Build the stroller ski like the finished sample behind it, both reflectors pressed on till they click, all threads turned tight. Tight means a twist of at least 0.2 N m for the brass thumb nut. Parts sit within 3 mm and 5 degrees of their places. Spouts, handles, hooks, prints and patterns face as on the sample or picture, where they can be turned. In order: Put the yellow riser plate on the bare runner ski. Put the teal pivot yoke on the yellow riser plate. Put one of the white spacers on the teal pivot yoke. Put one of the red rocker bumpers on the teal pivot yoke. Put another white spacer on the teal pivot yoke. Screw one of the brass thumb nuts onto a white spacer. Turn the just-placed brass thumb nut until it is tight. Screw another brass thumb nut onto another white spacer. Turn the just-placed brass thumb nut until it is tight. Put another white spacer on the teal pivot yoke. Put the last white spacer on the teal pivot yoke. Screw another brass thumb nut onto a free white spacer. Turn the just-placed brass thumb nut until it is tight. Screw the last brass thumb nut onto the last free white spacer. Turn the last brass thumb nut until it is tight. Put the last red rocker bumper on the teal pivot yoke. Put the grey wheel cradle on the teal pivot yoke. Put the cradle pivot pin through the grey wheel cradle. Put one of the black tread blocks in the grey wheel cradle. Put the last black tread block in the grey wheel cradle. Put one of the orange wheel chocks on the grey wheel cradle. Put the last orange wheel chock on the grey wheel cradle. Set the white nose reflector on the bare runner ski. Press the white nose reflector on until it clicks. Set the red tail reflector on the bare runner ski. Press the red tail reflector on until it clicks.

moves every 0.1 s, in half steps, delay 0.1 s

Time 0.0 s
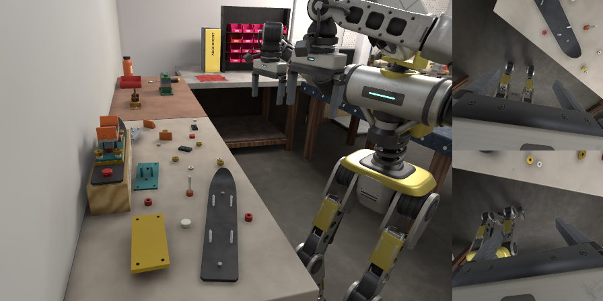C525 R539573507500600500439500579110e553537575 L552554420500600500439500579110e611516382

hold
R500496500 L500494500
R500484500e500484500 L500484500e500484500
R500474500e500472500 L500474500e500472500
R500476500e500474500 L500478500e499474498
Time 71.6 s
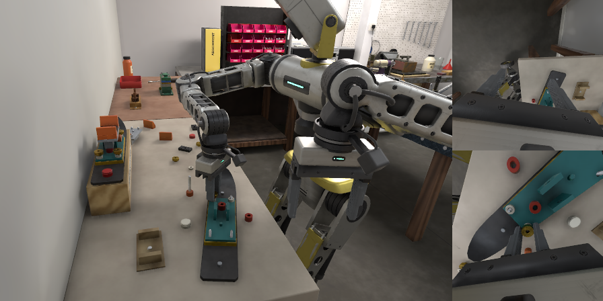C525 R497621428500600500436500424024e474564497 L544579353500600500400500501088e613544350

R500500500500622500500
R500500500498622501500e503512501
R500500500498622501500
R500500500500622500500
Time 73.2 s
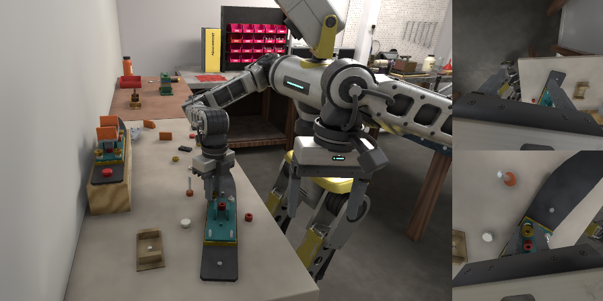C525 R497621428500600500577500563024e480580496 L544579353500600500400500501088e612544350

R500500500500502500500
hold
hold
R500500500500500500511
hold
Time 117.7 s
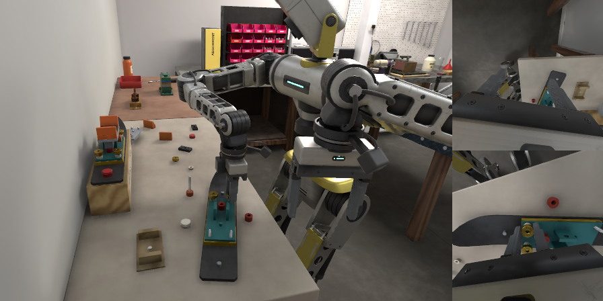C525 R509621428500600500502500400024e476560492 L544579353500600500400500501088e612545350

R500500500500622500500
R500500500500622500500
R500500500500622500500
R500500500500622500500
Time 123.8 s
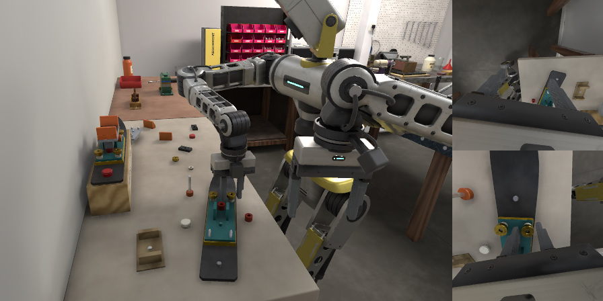C525 R509622428500600500597500526024e475556491 L544579353500600500400500501088e613544350

hold
R500500500500506500500
R500500500500516500500
R500500500500544500500e499498503
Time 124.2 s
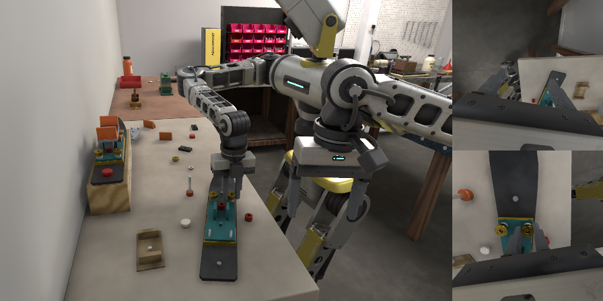C525 R509622428500600500598500521024e475556491 L544579353500600500400500501088e613544350

R500500500500584500500
R500500500500612500500
R500500500498620501500
R500500500498622501500e499504503
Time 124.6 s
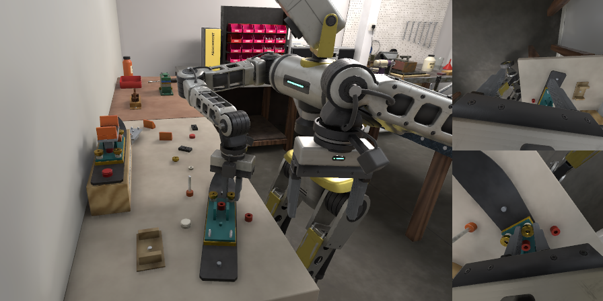C525 R509622428500600500587500450024e475558491 L544579353500600500400500501088e613544350

R500500500500622500500
R500500500500622500500
R500500500500622500500
R500500500500622500500
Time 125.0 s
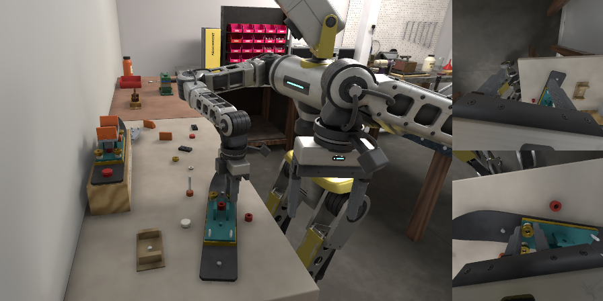C525 R509622428500600500515500401024e476560491 L544579353500600500400500501088e613544350

R500500500500622500500
R500500500500622500500e501510502
R500500500500622500500
R500500500498622501500
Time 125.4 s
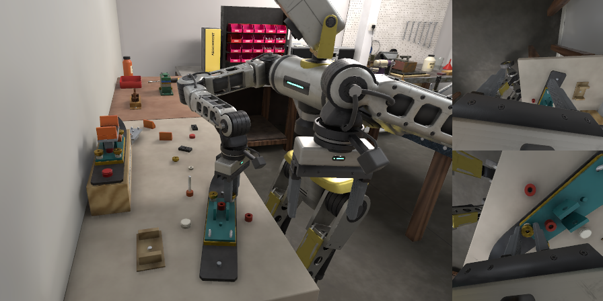C525 R509622428500600500432500427024e476563492 L544579353500600500400500501088e612544350

R500500500498622501500
R500502500500622500500e503512501
R500504500500622500500
R500506500500622500500
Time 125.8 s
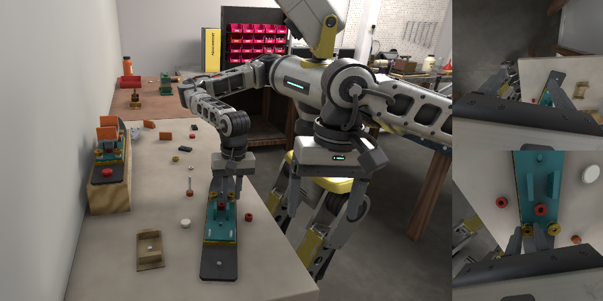C525 R509622428500600500400500508024e477566492 L544579353500600500400500501088e612544350

R500506500500622500500
R500508500500620500500
R500510500500622500500
R500512500500622500500e508526504
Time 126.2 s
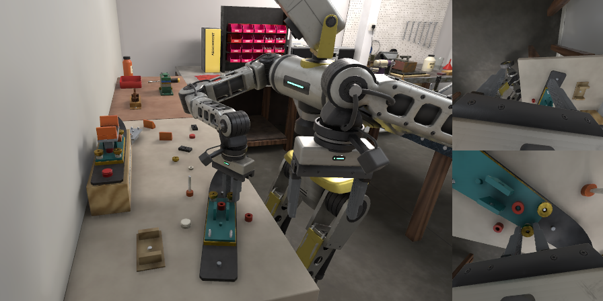C525 R509622428500600500445500583024e478571493 L544579353500600500400500501088e613544350

R500514500500622500500e508526504
R500516500500610500500e508526504
R500516500500590500500
R500516500500570500500
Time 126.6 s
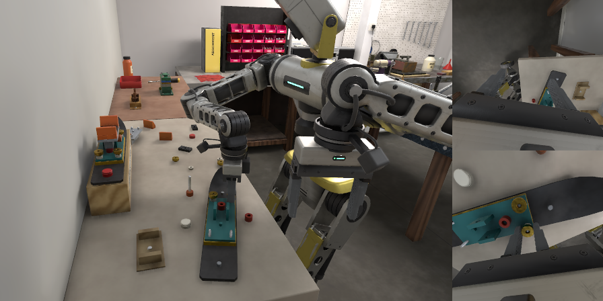C525 R509622428500600500520500598024e479575493 L544579353500600500400500501088e613544350

R500516500500552500500
R500516500500538500500
R500516500500526500500
R500514500502516499500
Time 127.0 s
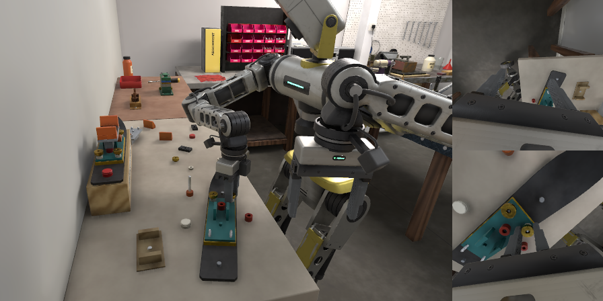C525 R509622428500600500547500588024e480578493 L544579353500600500400500501088e613544350

hold
hold
R500514500500514500500
R500514500500526500500
